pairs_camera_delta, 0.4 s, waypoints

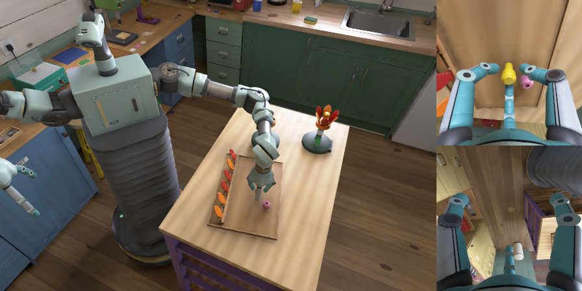R -551 146 750, 0 69 73, 89 -34 31, 142, tips 0 -82 147, 71 41 147, -71 41 147. L 164 186 1114, 0 69 72, 97 -19 18, 41, tips 0 29 146, 24 -14 147, -25 -14 147. Base. Camera 991, 0 -69 -73

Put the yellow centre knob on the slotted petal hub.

R: position x=+0 y=+0 z=+0 rotation rx=+0.0 ry=+0.0 rz=+0.0 | L: position x=+0 y=+1 z=+1 grip=-10 thumb thumb_x=+0 thumb_y=-4 thumb_z=+0 index index_x=-5 index_y=+3 index_z=+0 middle middle_x=+5 middle_y=+2 middle_z=+0 | base forward=+0 left=+0 turn_left=+0.0
